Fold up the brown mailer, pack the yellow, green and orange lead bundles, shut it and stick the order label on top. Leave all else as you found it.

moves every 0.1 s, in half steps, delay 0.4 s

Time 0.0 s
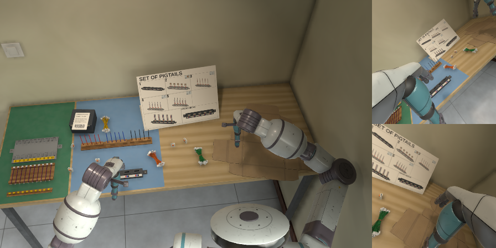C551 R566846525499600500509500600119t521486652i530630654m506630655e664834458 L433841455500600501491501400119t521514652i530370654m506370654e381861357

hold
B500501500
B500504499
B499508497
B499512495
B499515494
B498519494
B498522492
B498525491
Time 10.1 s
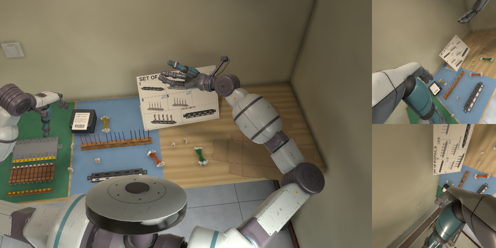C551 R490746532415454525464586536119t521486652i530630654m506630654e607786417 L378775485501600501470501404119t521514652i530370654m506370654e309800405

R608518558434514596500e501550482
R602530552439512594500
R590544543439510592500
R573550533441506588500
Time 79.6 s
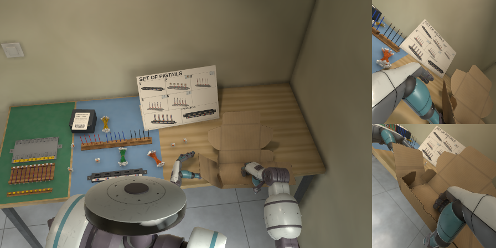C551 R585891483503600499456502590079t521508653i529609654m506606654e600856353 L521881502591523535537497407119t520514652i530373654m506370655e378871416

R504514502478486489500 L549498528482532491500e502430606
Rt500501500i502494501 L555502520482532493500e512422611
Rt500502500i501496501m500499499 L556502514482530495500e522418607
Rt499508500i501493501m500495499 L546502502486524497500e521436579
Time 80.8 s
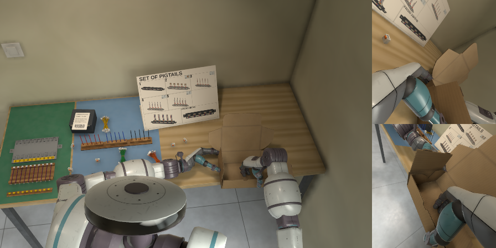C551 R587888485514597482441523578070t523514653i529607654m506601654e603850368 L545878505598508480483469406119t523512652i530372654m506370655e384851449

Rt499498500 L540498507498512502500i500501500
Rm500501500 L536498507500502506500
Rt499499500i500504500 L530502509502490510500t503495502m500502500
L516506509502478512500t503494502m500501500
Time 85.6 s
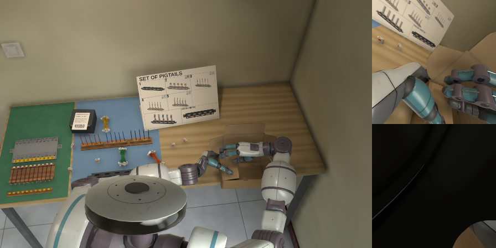C551 R556863498435575515424435493060t521517653i530598655m506598655e584854391 L552879503591540509523468408119t522518650i530371653m506370654e398855449

R498510498498502494500t500496501 L433526484530496489500e439542424
R500508500498502496500t501495501 L458550486537496485500
R496514502497502484500 L504550488532498487500e518578399
R490524502495504470500 L542530496522502491500e557576410
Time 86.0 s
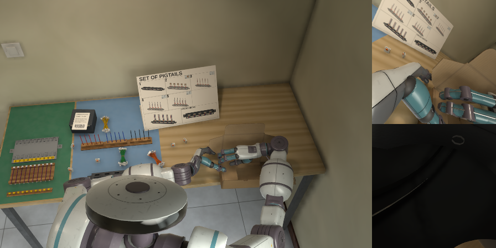C551 R555870498436576511424437485057t521520653i530598655m506598655e585851394 L542874504591539514525476406119t520512652i530371653m506370654e388854446

R486526499497506464500t501496500 L540514499
R484532497499506462500 L514508499504498496500
R480532497501506462500
R476532497503506464500
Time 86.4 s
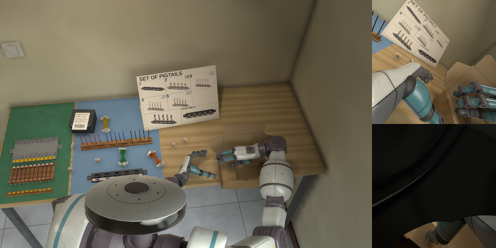C551 R555873498445583510417446487059t521518654i530598655m506598655e588850392 L535881501593527524525498403119t521514652i530371653m506370654e385869425

R478536497503506464500t501500500
R480540495501506464500t501501500
R478538493501504470500 L502502500
R478532493503504478500t501502500
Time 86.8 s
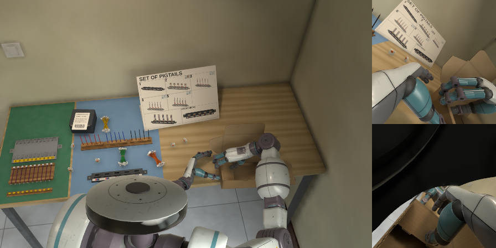C551 R552880497471595512404472491062t521515654i530598655m506598655e590851389 L538882501594524525525501403119t521514652i530371653m506370654e388871422

R486520495502502488500
R494508498t501503499
hold
Rt501503500
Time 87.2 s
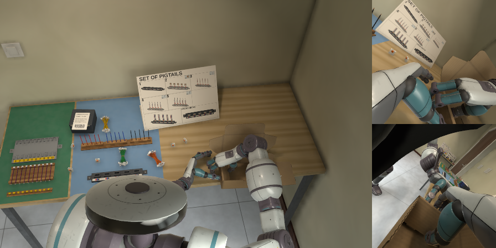C551 R549888496496599513400497495063t521515653i530598655m506598655e591851387 L538883501594524525525500403119t521514652i530371653m506370654e388872421

Rt501503500
Rt501503500
Rt501503500 L500500502t501500500
Rt501503500
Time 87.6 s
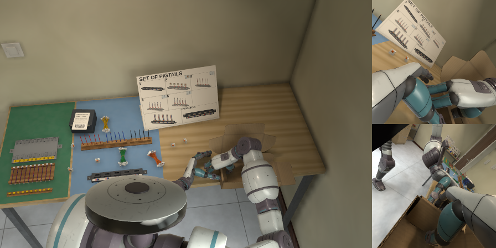C551 R548890496500599514400500495061t521516653i530598655m506598655e591852386 L538882501594524525525500403119t521514652i530371653m506370654e388872421

hold
Rt500503500
Rt500503500
Lt501499500
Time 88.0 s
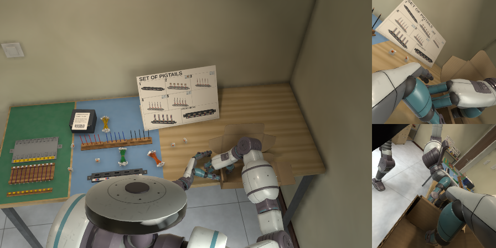C551 R548890496499599514400500495061t522517653i530598655m506598655e590852386 L538882501594524525525500403119t521514652i530371653m506370654e388871422

hold
hold
Lt500498500
hold
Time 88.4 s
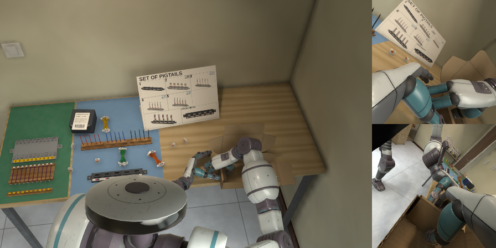C551 R548890496499599514400500495060t522518653i530598655m506598655e590852386 L538882501594524525525500403119t521514651i530371653m506370654e388871422

Rt500501500i500498500m500498500
R500500500i500495500m500494500 L500500500t501496501e502504494
R502500500t499500500 Lt502494502e504508488
Ri500495500m500494500 L500500500
Ri500495500m500494500
Ri500495500m500494500 Lt501498500
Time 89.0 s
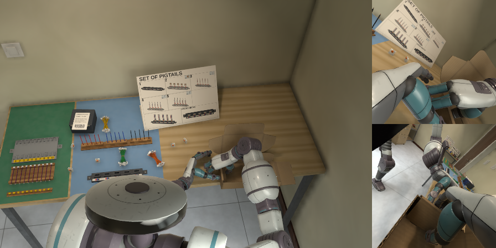C551 R548890496499599514400500495059t522518653i530597655m506597655e590852386 L538882501594524524525500403119t521513651i530371653m506370654e388872421

Rt500501500i500495500m500494500 Lt501499500
Ri500495500m500494500
Ri500495500m500494500 L498498498e500504492
Ri500495500m500494500 L480492493498496504500e491508482
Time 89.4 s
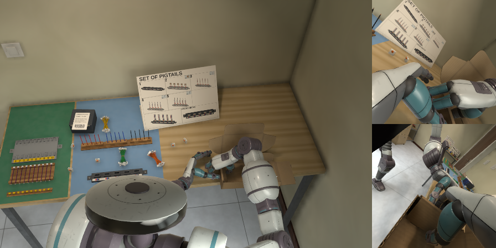C551 R548889496499599514400500495052t521517653i530590655m506588655e591852386 L538882501594524524525500403118t522509653i530371653m506370654e388872420

Ri500495500m500494500 L458486488496490508500t499503500e471502481
Ri500495500m500494500 L431474479497488514500t499505499e442484494
Ri500495500m500494500 L415460477497492520500e419462513
Ri500495500m500494500 L423458477499512530500e400428552
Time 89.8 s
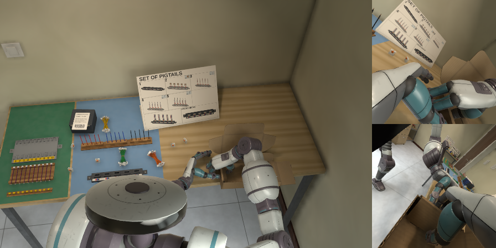C551 R548890496499599514400500495045t521517653i530584655m506581655e591852386 L537882501594524525525500403118t523508652i530371653m506370654e388873419

Ri500495500m500494500 L443456480501534536500e395392590
Ri500495500m500494499 L459458484501546538500e404368607
R502502502i500495500m500497499 L468462487501548538500e424370595
Ri500495500m500499499 L472462487501550538500e445390574
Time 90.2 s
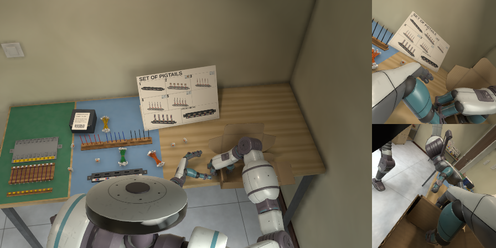C551 R548889496499599514400500495038t521517653i530578655m506573655e591852386 L522876497588536529531501405119t522513652i530371653m506369654e372865422

Ri500494500 L475462485499550538500e460408557
Ri500494500 L475462485499550536500e472418551
R500500500t501511499i500496498m500498499 L475460485499548534500e482428543
R488502498t502524497i500490495m501494497 L464468487499542530500e481440529
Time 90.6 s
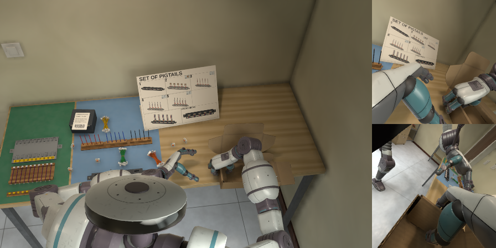C551 R548889496499599514400500495033t521517653i530571655m505569655e591852386 L513869492580559504499508400119t522513651i530371653m506369654e356841440

R476498497t503534493i499484492m501491496 L450474488499532522500
R458500494t502530493i499483492m501491496 L430486491500518512500
R446498492t502526493i499481492m500490497 L412492497
R440498490i500482493m500492498 L404500496
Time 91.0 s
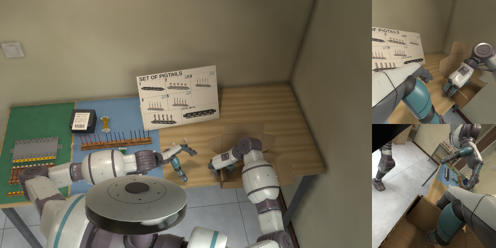C551 R548890496499599514400500495026t521521653i530567654m506568654e590852386 L507862488560578480464503407119t522513651i530371653m506369654e351827449

R442498492t502523493i499481493m500490497 L406500495
R442500492t502526492i497481492m501489496 L408500497
R442500492t502528491 L410500497e432430451
R444498492500498500500 L408500497
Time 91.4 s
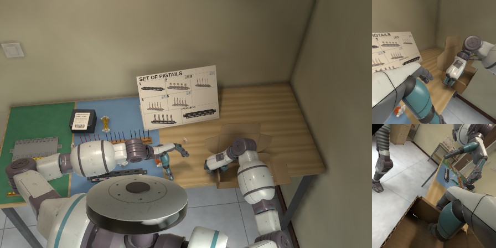C551 R540890495499599514400500495004t522537651i529560652m506562652e588854387 L493859486551582474455500411119t522513651i530371653m506369654e342818446

R442498492 L410500497
R442500492 L420502495498502500500
R442500492 L436500496
R444498492 L464500499
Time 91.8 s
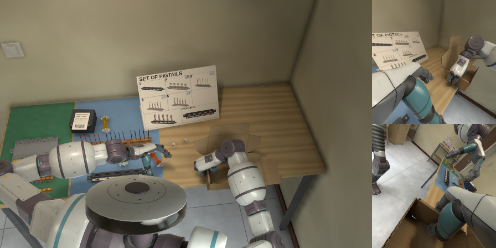C551 R526890493499599514400500495004t521534652i529557653m505559653e583857388 L471859485551582474455501411119t522513651i530371653m506369654e322801432

R444500492
R444500492t502529491m502490495
R442500494
R442498492
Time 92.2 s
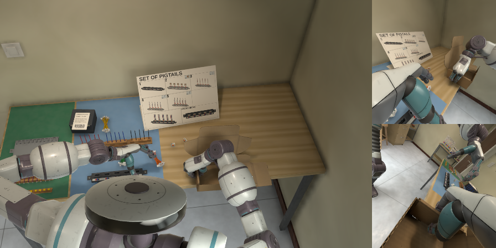C551 R513889492500599514400500495003t521534652i529557653m505559653e578859389 L455859484551582474454500411119t522513651i530371653m506369654e315791424

R446498492i500484492m497491494
R466500495
R488500500
hold
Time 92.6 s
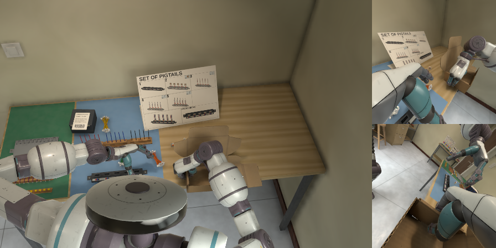C551 R501889490500599514400500495003t522534653i529557653m510558653e572862391 L455859484551582473454500411119t522513651i530371653m506369654e315791424

hold
hold
Rm503490494
hold
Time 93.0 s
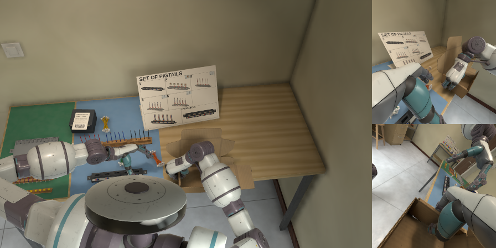C551 R495889489500599514400500495003t521534653i528557653m504558653e570862392 L455859484551582473454500411119t522513651i530371653m506369654e315791424

hold
hold
hold
hold
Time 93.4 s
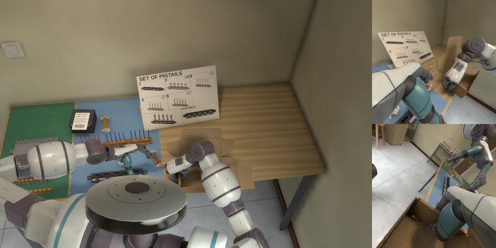C551 R495889489500599514400500495003t521534653i528557653m506558653e570862392 L455859484551582473454500411119t522513651i530371653m506369654e315791424

hold
Rt501529491i500485493m501489493
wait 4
R500500500500498500500
hold
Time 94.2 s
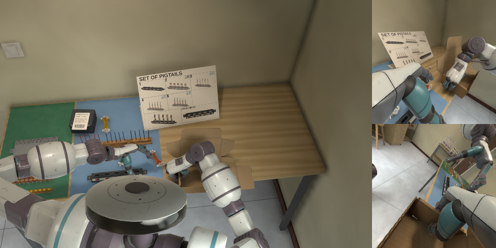C551 R495889489499599514400500495003t521534653i531557653m507558653e570862392 L455859484551582473454500411119t522513651i530371653m506369654e315791424

hold
Ri498486493m501488492
hold
hold
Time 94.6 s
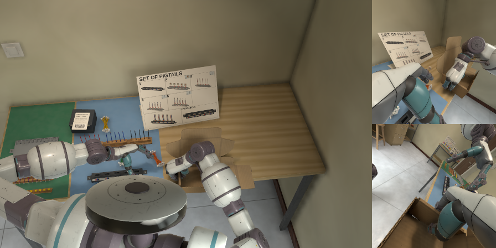C551 R495890489499599514400500494003t521534653i531557653m507558653e570862392 L455859484551582473454500411119t522513651i530371653m506369654e315791424

hold
hold
R500498498t502525492m502489493
Rt501511498i501494498m501496498
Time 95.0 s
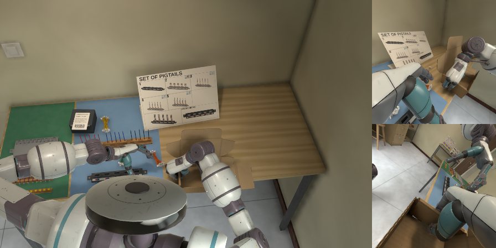C551 R495889489499599514400500494003t520534653i526558653m505558653e570862392 L455859484551582473454500411119t522513651i530371653m506369654e315791424

Rt500499500i500501500m499500500
Rm499500500
Ri500501500m499501500
R502496500t500501500i499506502
R506480496t500500499i499505501m499503500
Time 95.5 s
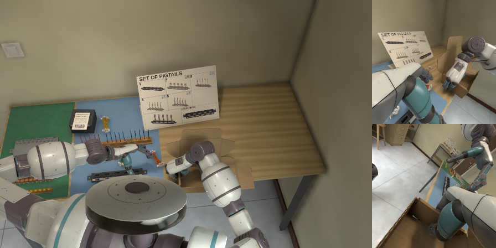C551 R495889489499599514400500494004t520534653i526558653m507558653e570862392 L455859484551582473454500411119t522513651i530371653m506369654e315791424

R508458494498500498500t500498499i498512501m500508500
R510428494494500490500t501496500i499521500m500513501
R510408496491502480500t501494500i502526498m500515500
R522414501489502470500t501497501i502516500m501515501
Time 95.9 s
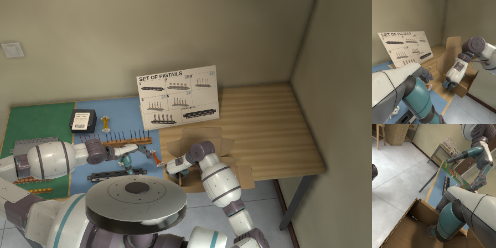C551 R495889489499599514400500494008t520530653i526557653m505559653e570862392 L455859484551582473454500411119t522513651i530371653m506369654e315791424

R532440501489502466500t501500500i503506501m501511501
R530482499491502474500t500503500i503500502
R520516499495502486500t500503500
R512530498t500503500
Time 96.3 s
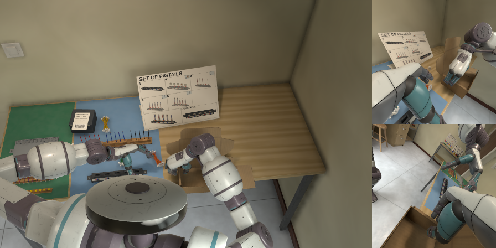C551 R498872488509599510401510495032t521525653i526581653m504574653e574853402 L455859484551582474454500411119t522513651i530371653m506369654e315791424

R506526500500500498500t500503500
R502526500t500503500
R500530500t500503500
R502528500t500503500i500505501m500503501
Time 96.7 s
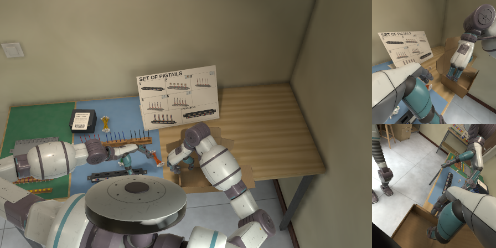C551 R504869487525597505403525495035t521527653i529584655m505583654e575850406 L455859484551582473454500411119t522513651i530371653m506369654e315791424

Ri500508502
Ri500511503m501507503
Ri500512503
Ri500513503m501508504
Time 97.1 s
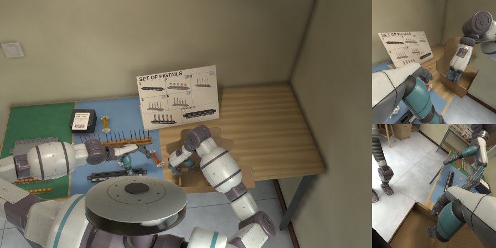C551 R504873487525597505403525495026t521531653i530576653m505579652e575850405 L454859484551582474454500411119t522513651i530371653m506369654e315791424

R502520500i501514503m500509504
R500502500i501515503
R500484500500500498500i501515503m500509504 L500500504
R500470500504500502500i500513502
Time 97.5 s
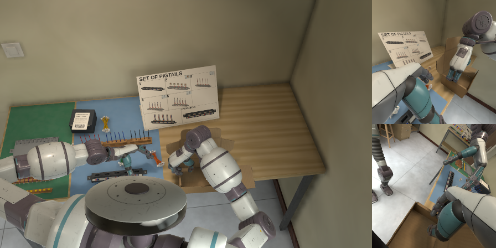C551 R505873487524597505403524495025t522532653i530577653m506580653e575851404 L455859484551582473454500411119t522513651i530371653m506369654e315791424

R502460498510498508500i500504501m500499500
R502472496i499494499m500495498
R502492496502500502500i500491499
R500502500i500492498
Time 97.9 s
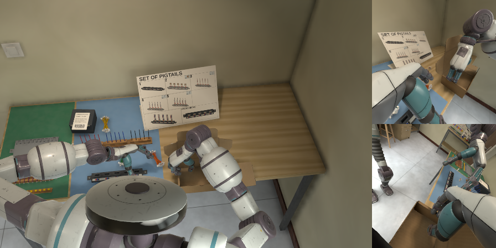C551 R505870488524597506403524495037t522533653i530591656m506589657e576850405 L455859484551582473454500411119t522513651i530371653m506369654e315791424

Ri500496499m500499499
hold
Rm500499500
hold
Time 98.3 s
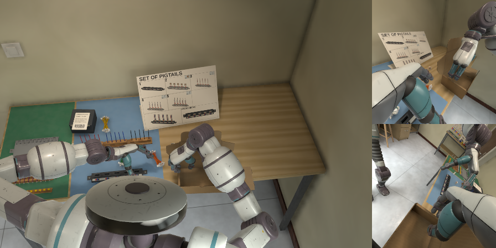C551 R505866487520597510402521496033t521533653i530587655m506585655e577850404 L455859484551582474454500411119t522513651i530371653m506369654e315791424

hold
hold
hold
hold
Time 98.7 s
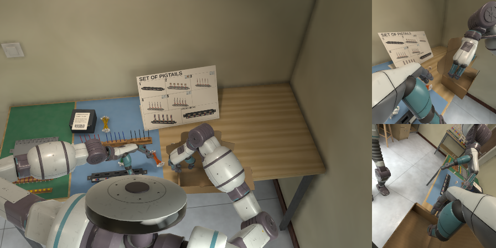C551 R505866487521597510402521496030t522533653i530583654m506584654e577850404 L455859484551582474454500411119t522513651i530371653m506369654e315791424

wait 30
R534484495498522512500t500498500i500502500m500502500 Lt500494502i500505501m500501500
R568468490495544522500t500495500i500505500m500505500 Lt500489502i500509501m500505500
R588464489493552526500t500491500i500508500m500508500 Lt499487501i500511501m500508500
R590468489491552526500t500492500i500508500m500508500e537520431 Lt499487500i500510500m500510500
R592478493489550524500i500505500 Lt500489500i500510500m500510500
